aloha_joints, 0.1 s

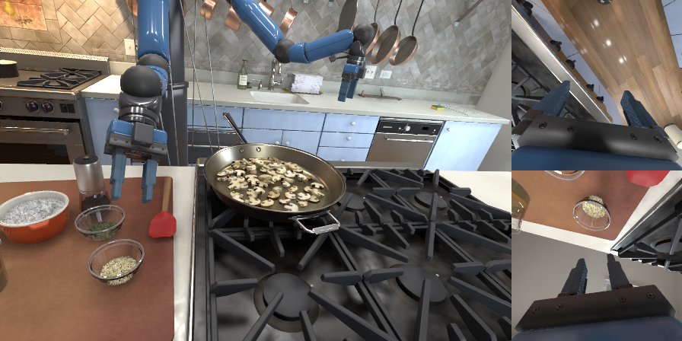R joints 40 31 69 -4 -52 -21, 611 -678 158, 53 -52 -67, 42 85 -33, 38. L joints 0 49 65 0 -114 0, 683 216 238, 0 0 -100, 0 100 0, 94. Torso joints 830. Camera 977 -884 422, -46 76 -46, 82 57 11
[0.000, 0.849, 1.135, 0.000, -1.985, 0.000, 1.00, 0.700, 0.541, 1.205, -0.070, -0.906, -0.361, 0.41, 0.830]

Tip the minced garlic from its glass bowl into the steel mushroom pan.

[0.000, 0.849, 1.135, 0.000, -1.985, 0.000, 1.00, 0.698, 0.542, 1.204, -0.071, -0.907, -0.359, 0.41, 0.830]
